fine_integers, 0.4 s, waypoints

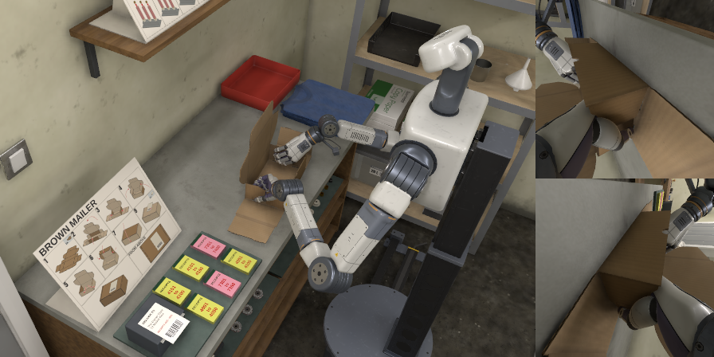R 557 -98 22, 74 -5 -67, 0 100 -8, 1, tips 14 40 122, 21 55 124, 4 57 124, -13 57 121, -28 56 109. L 534 126 18, 72 21 -66, -10 97 20, 0, tips 18 -39 123, 20 -54 123, 4 -51 123, -12 -51 121, -28 -53 109. Base. Camera -47 1266 1346, 31 -65 -69, -88 -48 5
55654,-9825,2194,-432,23049,-950,68,1403,4037,12220,2117,5511,12402,396,5699,12429,-1278,5731,12147,-2782,5570,10946,53390,12632,1834,-181,23116,2901,0,1834,-3930,12286,1971,-5360,12304,405,-5111,12326,-1242,-5107,12130,-2763,-5318,10938,0,0,0

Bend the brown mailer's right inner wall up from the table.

55913,-9854,1728,-419,22641,-976,52,1599,4542,12121,2076,5310,12320,415,5497,12421,-1251,5664,12094,-2763,5523,10935,53315,13077,1227,-105,22824,2953,433,1822,-3683,12285,1970,-5611,12306,405,-5360,12325,-1242,-5357,12130,-2763,-5568,10938,1,0,1
